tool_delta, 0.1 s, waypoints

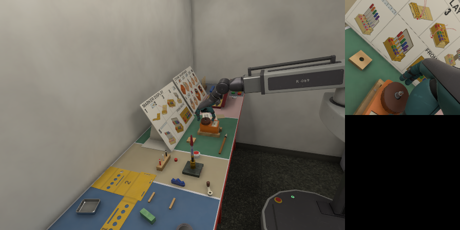R 150 515 988, 9 99 8, -91 5 41, 68, tips 15 6 122, 24 89 123, 7 89 123, -9 32 78, -18 32 70. Base. Camera 1413, -4 43 90, 100 9 0

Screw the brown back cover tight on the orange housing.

R508498497503490439501t500500500i500500500m500501500r500499499l501500500 B500500499
